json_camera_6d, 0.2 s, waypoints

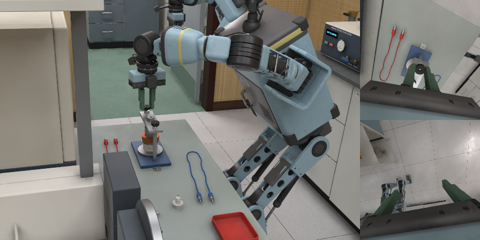R -26 -382 2037, -4 91 41, -30 -41 86, 110. L -110 -48 1448, -4 91 41, 90 -14 41, 23. Base. Camera 716, 4 -91 -42
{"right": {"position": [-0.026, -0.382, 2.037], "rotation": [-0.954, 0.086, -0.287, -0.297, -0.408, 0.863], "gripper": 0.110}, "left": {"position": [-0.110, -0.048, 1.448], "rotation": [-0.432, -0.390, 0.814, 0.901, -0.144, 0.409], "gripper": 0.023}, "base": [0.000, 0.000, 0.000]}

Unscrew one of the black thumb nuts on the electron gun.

{"right": {"position": [-0.026, -0.382, 2.037], "rotation": [-0.954, 0.086, -0.287, -0.297, -0.408, 0.864], "gripper": 0.110}, "left": {"position": [-0.110, -0.049, 1.450], "rotation": [-0.683, -0.328, 0.653, 0.730, -0.255, 0.635], "gripper": 0.033}, "base": [0.000, 0.000, 0.000]}
